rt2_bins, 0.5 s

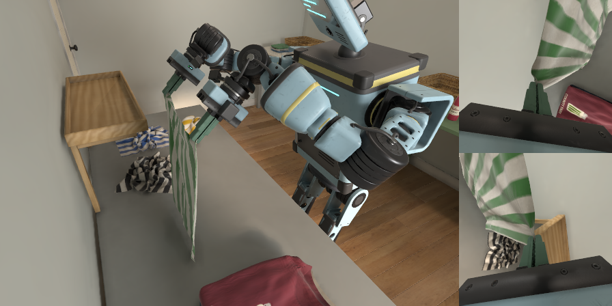R 590 -155 1284, 71 1 -71, 71 1 71, 2. L 590 156 1286, 70 0 -71, -71 0 -70, 2. Base. Camera 735 693 1611, -33 -76 -56, -92 39 0

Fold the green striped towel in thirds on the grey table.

0 97 127 98 128 139 128 254 98 128 98 128 139 128 255 128 128 128
